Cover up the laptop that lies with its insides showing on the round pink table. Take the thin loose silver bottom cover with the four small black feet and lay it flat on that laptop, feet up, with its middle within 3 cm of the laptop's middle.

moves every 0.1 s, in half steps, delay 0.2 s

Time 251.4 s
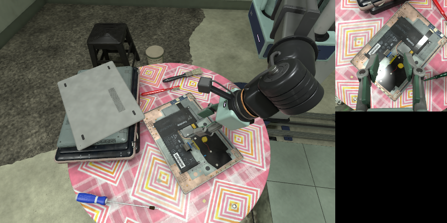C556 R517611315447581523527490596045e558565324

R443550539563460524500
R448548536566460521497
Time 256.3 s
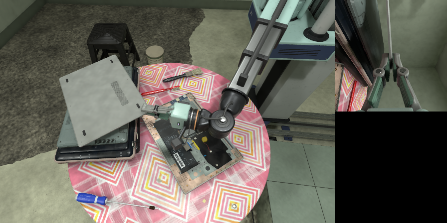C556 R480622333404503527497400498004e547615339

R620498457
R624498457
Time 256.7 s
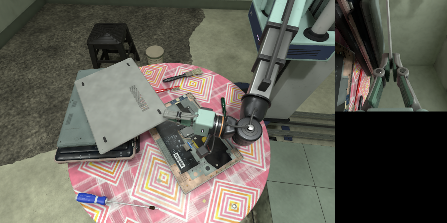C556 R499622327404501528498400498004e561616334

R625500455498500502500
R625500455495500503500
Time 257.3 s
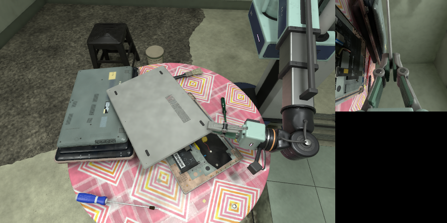C556 R530622316404501528499400501004e588616325

R614528460
R599556465495500503500
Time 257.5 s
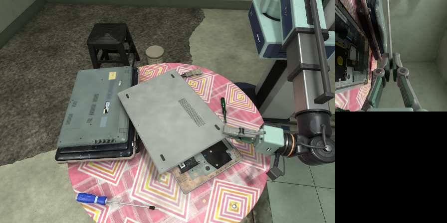C556 R541622312404501528500400503004e597616321

R567586476
R534602487
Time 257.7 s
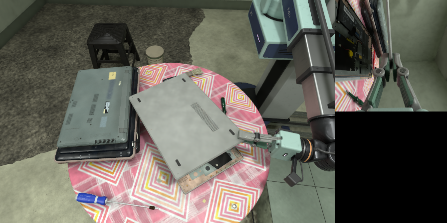C556 R551625309404501528500400505004e606617318

R507598497
R494580501
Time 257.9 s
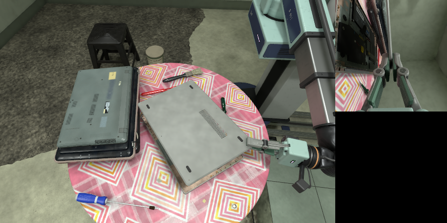C556 R556632307404501528501400506004e612623315

R489554502
R489536502
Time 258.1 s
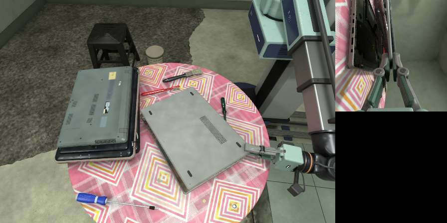C556 R557640307404500528501400506004e613631315

R493518503
R498508502
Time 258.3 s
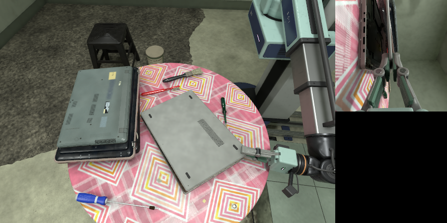C556 R556645307404501528501400506004e612636315

hold
hold
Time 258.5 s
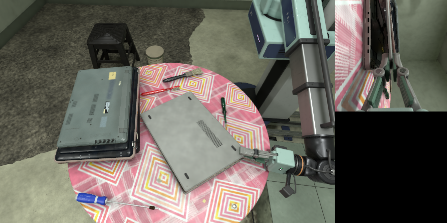C556 R555647307404501528501400506004e612637315

R500500500500500502518
hold
hold
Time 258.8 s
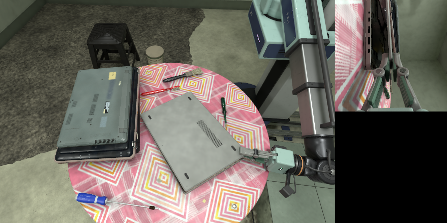C556 R555647307404501528501400506004e612638315

hold
R500500500500500498500
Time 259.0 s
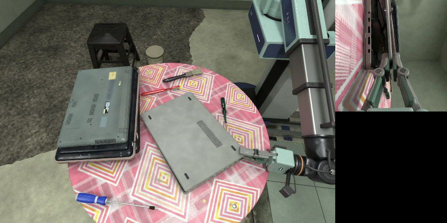C556 R555647307404501528501400506010e612638315

R500500500498500486500
R498498500494500473500
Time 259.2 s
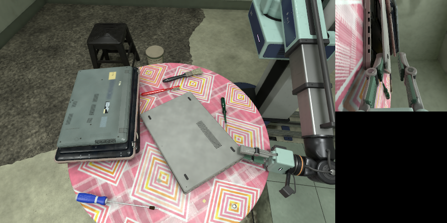C556 R555647307404500528501400506024e612638315

R496498501492500462500
R496498501493498458500
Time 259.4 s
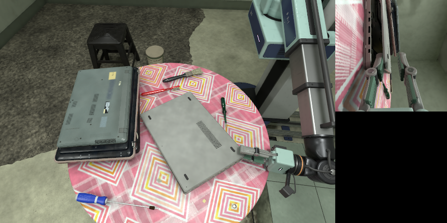C556 R555647307404502528499400506024e612637315

R496500501493498456500
R498498500491498454500
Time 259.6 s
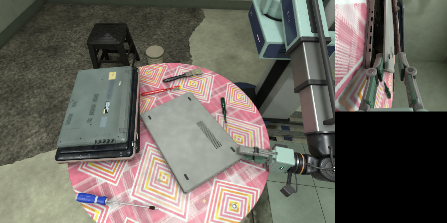C556 R555647307405513528489401509024e611632315

R498498500491498454500
R500498500491498456500
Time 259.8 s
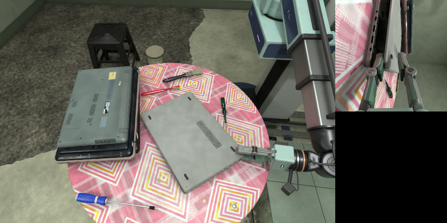C556 R555647307407525527477403510024e610625316

R507498497492498460500
R513500496493500466500
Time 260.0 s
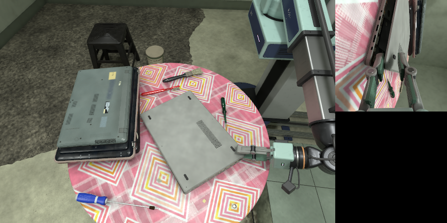C556 R554646307411538526464408513024e607619317

R521504493495500479500
R528510492
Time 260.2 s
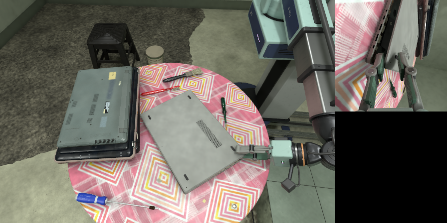C556 R555646307416549524453413515024e605613318

R534512489
R538510488
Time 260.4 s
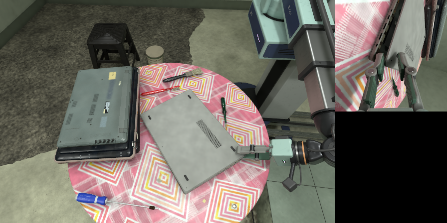C556 R556647307421556523446417516024e604610318

R545494487
R553472484500500500540
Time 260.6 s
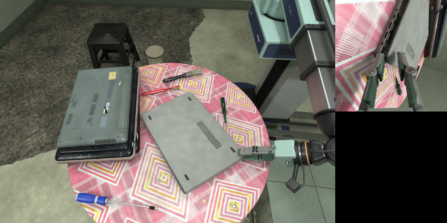C556 R559648306421557523445418516024e606610317

R555436485500500500540
R553410484500500500540
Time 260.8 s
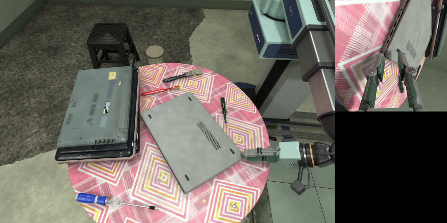C556 R562648305421557523445418516024e609611316

R542400489500500500540
R532410491500500500540
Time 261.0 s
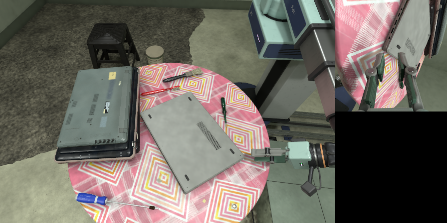C556 R567644303421557523445418516024e613607315

R517440495500500500540
R509470497502500500540
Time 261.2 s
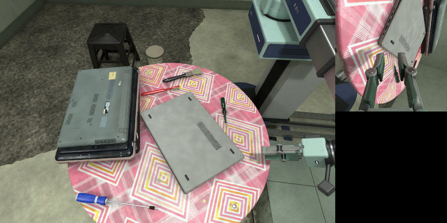C556 R571635302421557523445418516024e617600314

R502490500502500500540
R500498500500500500528
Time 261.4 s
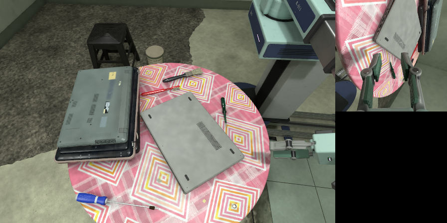C556 R573629302422558523445418516046e619594314

hold
hold
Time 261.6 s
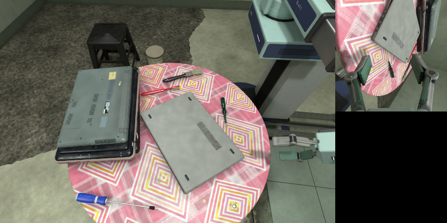C556 R574628302422558523445418516079e619593314

hold
hold
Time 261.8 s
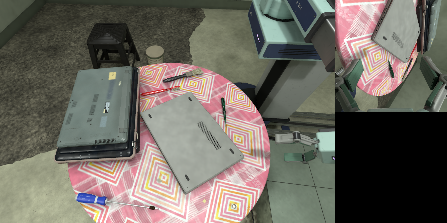C556 R574627302422558523445418516096e619593314

hold
hold
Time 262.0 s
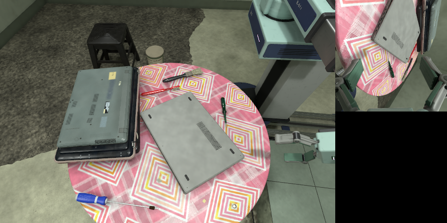C556 R573627302422558523445418516096e619593314

hold
hold
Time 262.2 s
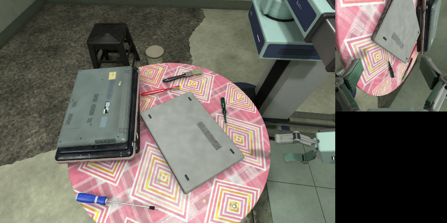C556 R573628302422558523445418516096e619593314

hold
hold
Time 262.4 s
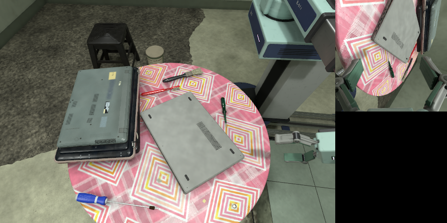C556 R573628302422558523445418516096e619593314

hold
hold
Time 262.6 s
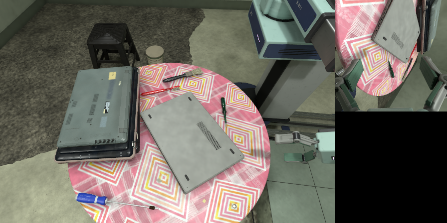C556 R573628302422558523445418516096e619593314

done
